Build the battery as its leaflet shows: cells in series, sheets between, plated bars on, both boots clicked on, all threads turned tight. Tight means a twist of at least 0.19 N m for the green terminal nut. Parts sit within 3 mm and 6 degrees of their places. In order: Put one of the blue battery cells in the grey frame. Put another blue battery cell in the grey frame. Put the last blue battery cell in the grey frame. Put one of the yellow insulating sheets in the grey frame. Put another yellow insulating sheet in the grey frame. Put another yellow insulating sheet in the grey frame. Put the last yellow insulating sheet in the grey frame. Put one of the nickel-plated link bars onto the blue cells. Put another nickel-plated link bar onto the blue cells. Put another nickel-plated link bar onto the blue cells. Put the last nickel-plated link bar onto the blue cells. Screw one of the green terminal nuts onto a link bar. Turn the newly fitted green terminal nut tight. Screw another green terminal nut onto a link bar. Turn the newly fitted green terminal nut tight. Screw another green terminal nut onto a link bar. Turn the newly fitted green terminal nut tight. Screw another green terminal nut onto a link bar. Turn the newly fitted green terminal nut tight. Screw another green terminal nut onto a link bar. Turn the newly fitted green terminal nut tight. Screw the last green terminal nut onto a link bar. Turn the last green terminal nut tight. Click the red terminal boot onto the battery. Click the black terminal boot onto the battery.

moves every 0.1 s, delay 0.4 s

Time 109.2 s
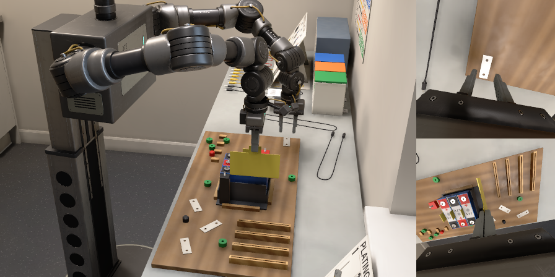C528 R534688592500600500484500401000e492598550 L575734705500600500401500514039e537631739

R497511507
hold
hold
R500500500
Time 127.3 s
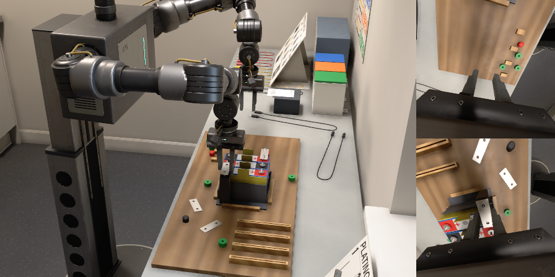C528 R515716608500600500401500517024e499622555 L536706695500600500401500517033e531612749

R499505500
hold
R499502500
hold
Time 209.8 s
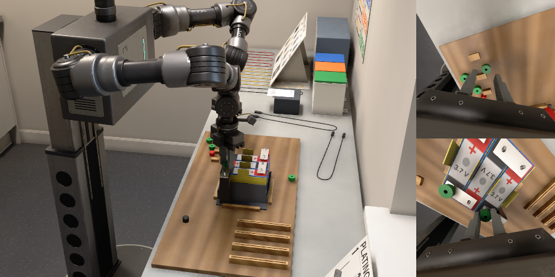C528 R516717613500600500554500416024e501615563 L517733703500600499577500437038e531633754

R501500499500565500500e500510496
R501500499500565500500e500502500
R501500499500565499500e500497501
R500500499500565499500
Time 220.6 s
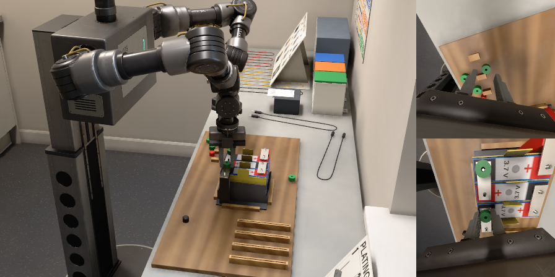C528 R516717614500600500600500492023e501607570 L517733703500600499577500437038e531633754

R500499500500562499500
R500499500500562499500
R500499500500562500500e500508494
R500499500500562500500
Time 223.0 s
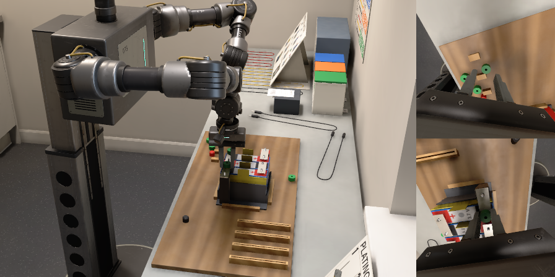C528 R516717613500600500400500509023e501622560 L517733703500600499577500437038e531633754

hold
hold
R500495500 L500506500
R500489498 L500513500
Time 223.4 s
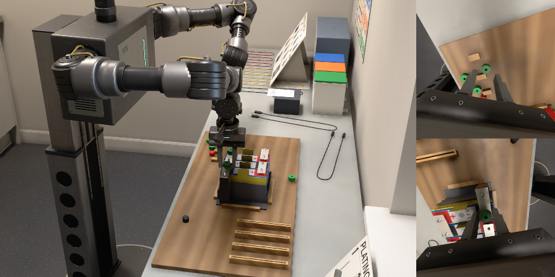C528 R516717613500600500401500511032e501622560 L517733703500600499577500437038e531633754

R499482489 L500522500
R498478477 L501526499
R497477460 L500522499501500500500
R495480445 L500514499
R494485432
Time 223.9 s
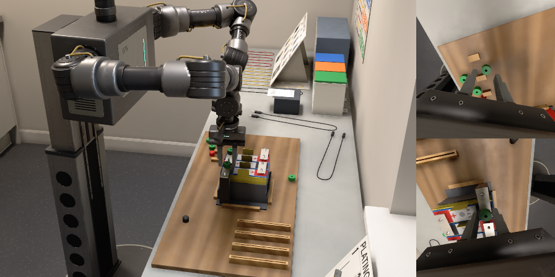C528 R516715613500600500401500511032e501621560 L517735703500600499577500437038e531635754

R493490426e462489443
R492494424e459491447
R492497425 L500500500
R494500432
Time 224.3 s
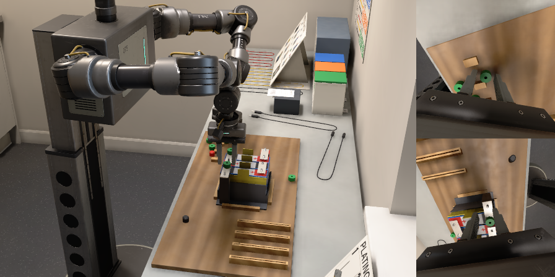C528 R515707600500600500401500511032e495615547 L517744703499600500577500437038e531641752

R495501440499500500500
R497502457
R497502472
R499502487
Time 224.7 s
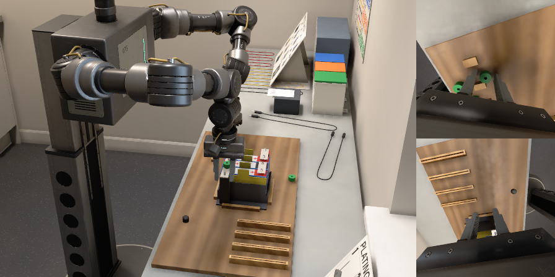C528 R513704571500600500401500511032e480612526 L517744703500600500577500437038e531641753

hold
hold
R500500500
hold
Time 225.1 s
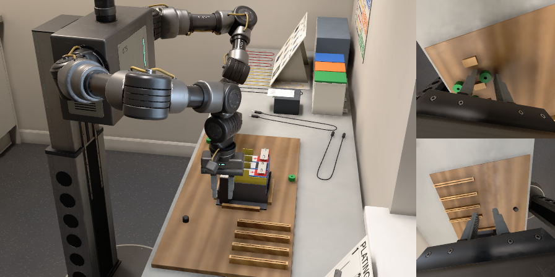C528 R512705553500600500401500511032e469613516 L517744703500600500577500437038e531641752

L500500500500500500462
hold
hold
hold
hold
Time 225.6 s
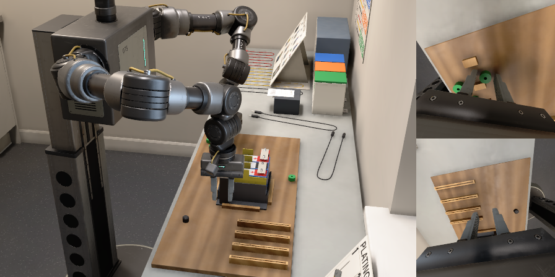C528 R512705551500600500401500511032e469613515 L517744703500600500577500437038e531641752

hold
hold
hold
L499496500
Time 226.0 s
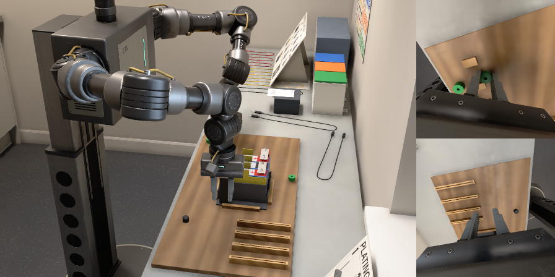C528 R511705551500600500401500511032e469613515 L517744703500600500577500437023e531641752

L500491499500499500500
L502483494500494499500
L505476487500488500500
L508467476500481500500e510474477
Re500500500 L512462467500474500500e512468470
L516461456500468500500e513467459
L520463447500464500500e512470453
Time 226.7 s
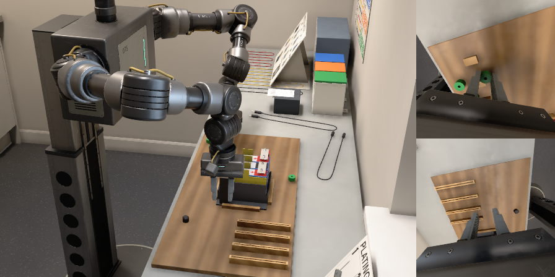C528 R512705552500600500401500511032e469613515 L518741702500600500579500439023e532639752

L522467440500461501500e510474447
L524469436500460500500
L524474435500461500500
L525476435499461500500
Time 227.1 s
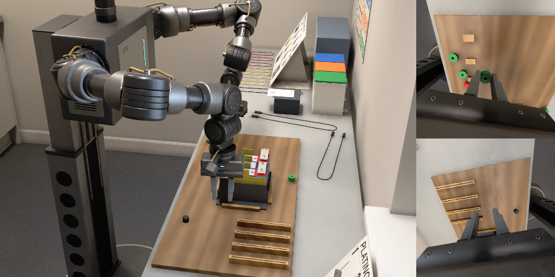C528 R512705551500600500401500511032e469613515 L522728691500600500594499467023e536628742

L525481434499459500500
L524486436499459500500e495492443
L522493440499460499500e492493443
L519498449500464499500e491499451
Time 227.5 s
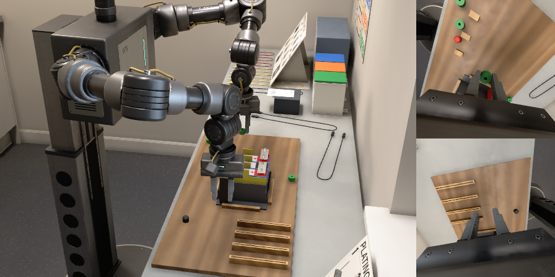C528 R512705551500600500401500511032e469613515 L531716667500600500598500518023e539620721

L515504461499470499500e492507461
L511507474499477499500
L507508486499486499500
L503506494500493500500
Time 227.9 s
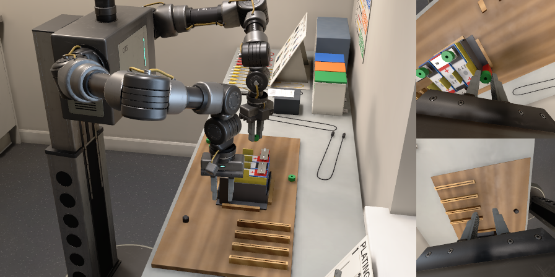C528 R512705551500600500401500511032e469613515 L541710643499600500575501566023e538617699

hold
L500501500
hold
hold
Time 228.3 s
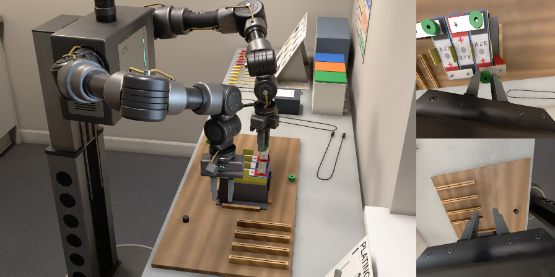C528 R512705551500600500401500511032e469613515 L546712630500600499549500587023e536620687

hold
hold
hold
hold
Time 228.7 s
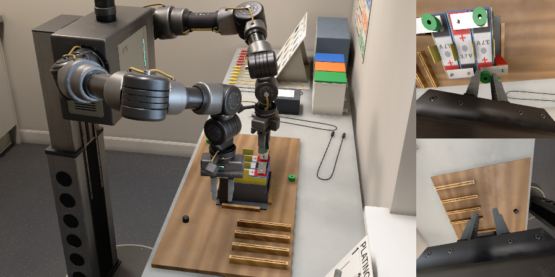C528 R511705551500600500401500511032e469613515 L546713630500600500547500588023e536621686

L500500501
hold
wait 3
L500501499
L501502499
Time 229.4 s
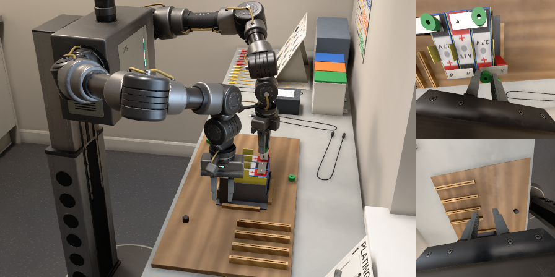C528 R511705551500600500401500511032e469613515 L546713630500600500547500588023e536621686

L501504500
L501505500
L500506500
L499506500
L499506501
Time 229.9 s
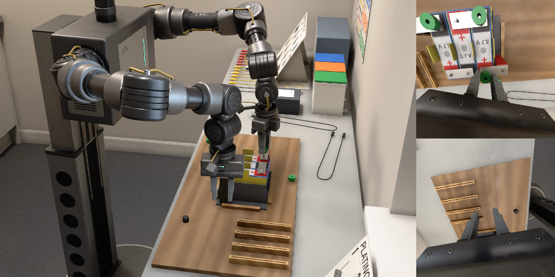C528 R511705551500600500401500511032e469613515 L546713630500600500548500588023e536621686

L500505501
L500503501
hold
hold
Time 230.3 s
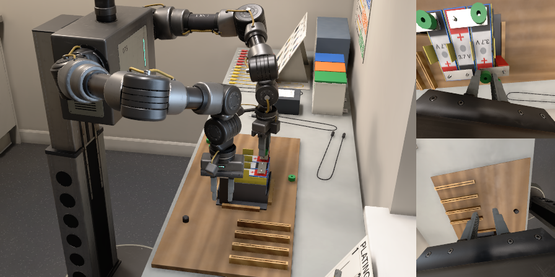C528 R512705551500600500401500511032e469613515 L546716630500600499548500588023e536623686

L500503501500517500500
L500503501501535500500
L500503501501551500500e496488492
L500503500501558500500
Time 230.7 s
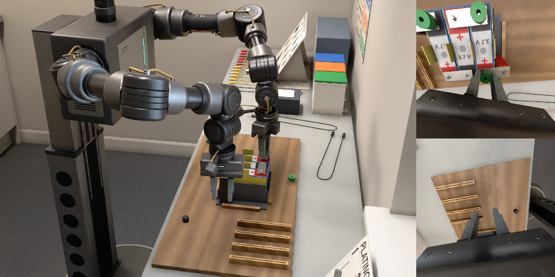C528 R511705551500600500401500511032e469613515 L546716630500600499548500588023e536623686

L500503500501563500500
L500503500500564500500
L500503500500563500500e494485491
L500503500500563499500
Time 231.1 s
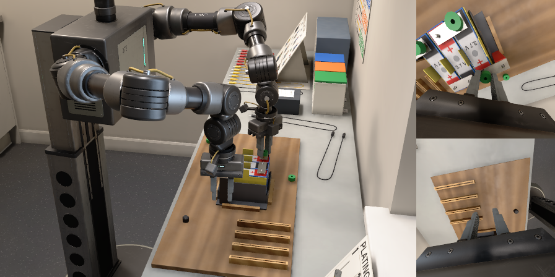C528 R511705551500600500401500511032e469613515 L546716630500600500582500557023e535621685

L500503500500563499500e496492494
L500503500500564500500e499499498
L500503500500563500500e500502499
L500503500500564500500e500502499
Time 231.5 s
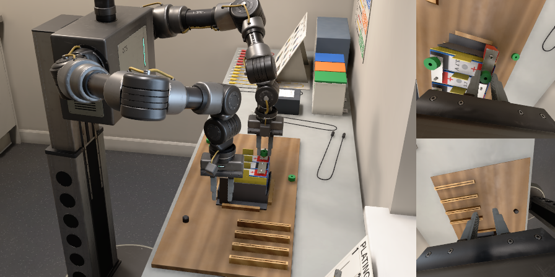C528 R511705552500600500401500511032e469613515 L546716630500600500597500477023e534615682

L500503500500564499500e500501499
L500503500500563499500e500501499
L500503500500563500500e500502499
L500503500500564500500e501503501
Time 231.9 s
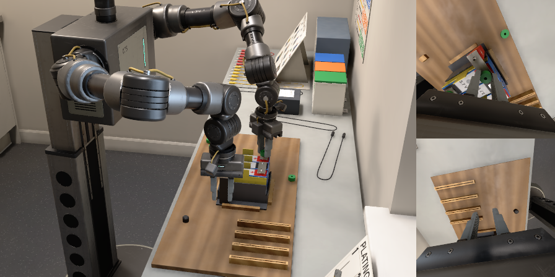C528 R511705551500600500401500511032e469613515 L546716630500600500548500412023e533613681

L500503500500564500500
L500503500500563500500e500500500
L500503501500564500500e501504500
L500503501500564500500e501504500
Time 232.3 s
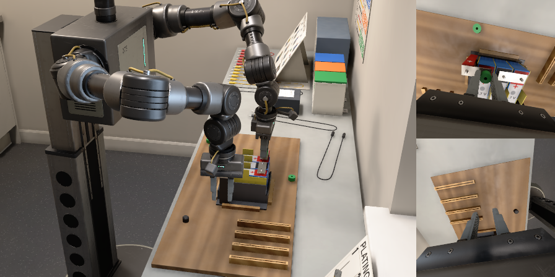C528 R511705551500600500401500511032e469613515 L546716630500600500467500406023e532612680

L500503501500564500500e501503501
L500503501500563500500e501503501
L500503501500563500500e500502499
L500503501500563500500e500501499
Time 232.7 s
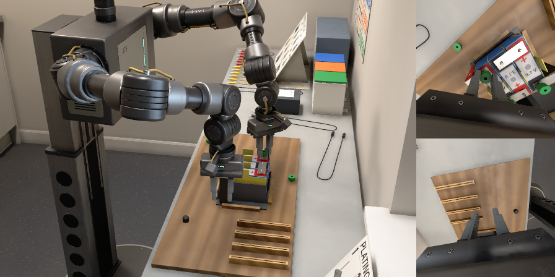C528 R511705551500600500401500511032e469613515 L546716630500600500408500461023e532612680

L500503501500564500500e499500497
L500503501500563500500e500501499
L500503501500558500500
L500503501500550500500
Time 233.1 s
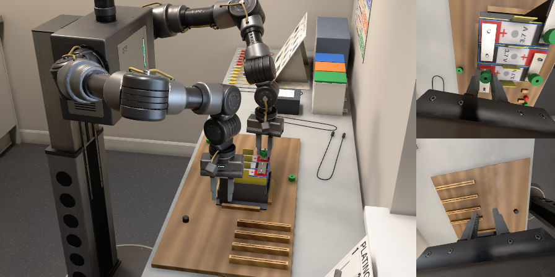C528 R511705551500600500401500511032e469613515 L546716630500600500409500542023e533613681

L500503501500532500500
hold
hold
hold
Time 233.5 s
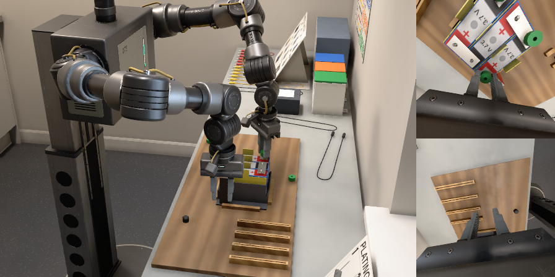C528 R511705551500600500401500511032e469613515 L546716630500600500466500594023e532612680

L501500500
hold
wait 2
L500500500
hold
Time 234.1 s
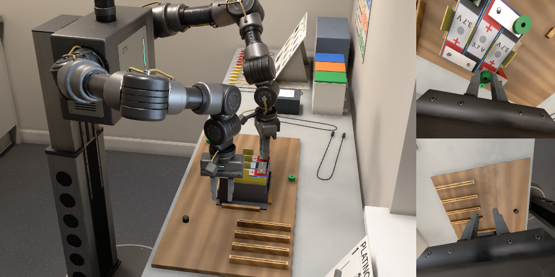C528 R511705551500600500401500511032e469613515 L546716630500600500485500599023e531610679

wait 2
L500500500500497500510
L500502500501483500508
L500503500501466500500
L500503500500450499500
L501501501500442499500
L500500501500439500500
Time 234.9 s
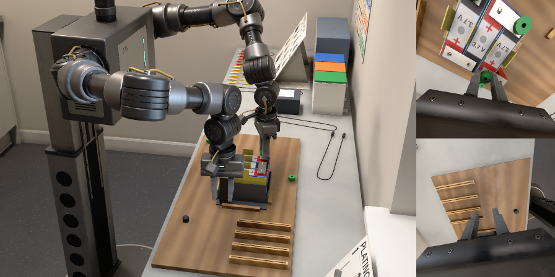C528 R511705551500600500401500511032e469613515 L546716630500600500482500598023e531610679

L500500500500437500500
L500500500500437500500
L500500500500437499500
L500500500500437499500
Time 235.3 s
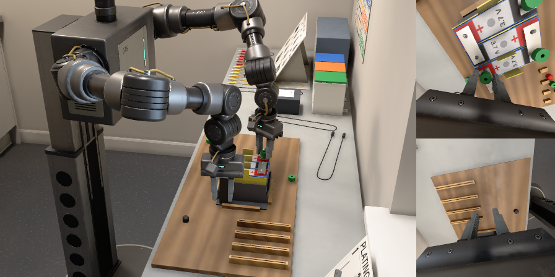C528 R512705551500600500401500511032e469613515 L546717630500600501425500567031e533615681

L500500500500437499500
L500501500500437500500e501506501
L500500500500438500500e500500500
L499500500500438500500e499497498
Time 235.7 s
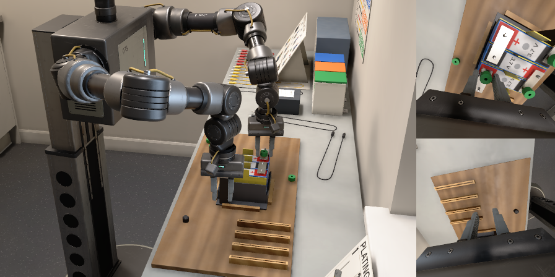C528 R512705551500600500401500511032e469613515 L546717630500600501401500489031e535621684

L499500500500438499500
L500499500500437499500e501501502
L500500501500437500500e500500500
L500500501500437500500e500499500
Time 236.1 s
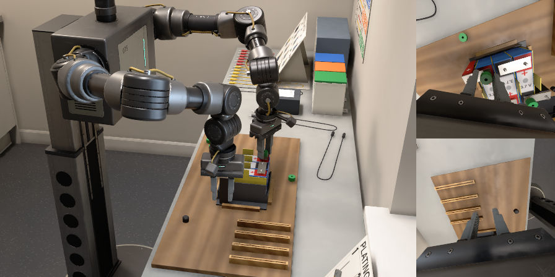C528 R512705551500600500401500511032e469613515 L547717630500600501442500419031e536624685

L499500500500438500500e499497498
L499500500500437500500e500499500
L500500500500437500500e500499500
L500500501500437499500e500502500
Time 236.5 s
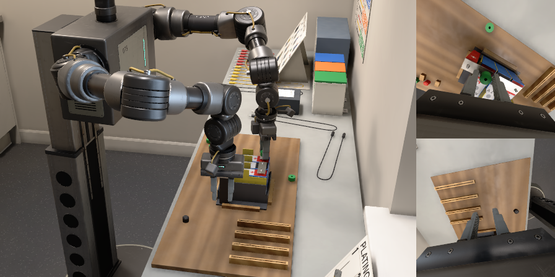C528 R512705551500600500401500511032e469613515 L547717630500600501522501402031e536624685

L500500501500437499500e500501500
L500499500500437500500e500499500
L500500500500437500500e500500500
L499500500500437500500e499498498
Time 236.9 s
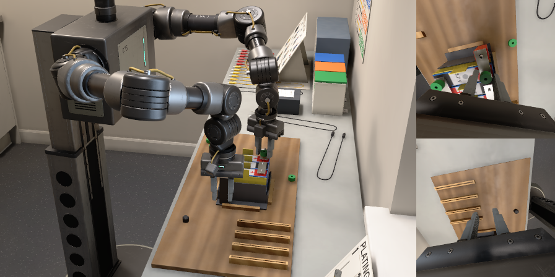C528 R511705551500600500401500511032e469613515 L546717630500600500587500451031e536624685

L499500500500438500500
L500499500500443500500e501507502
L500501500500454500481
L500500500500487499500
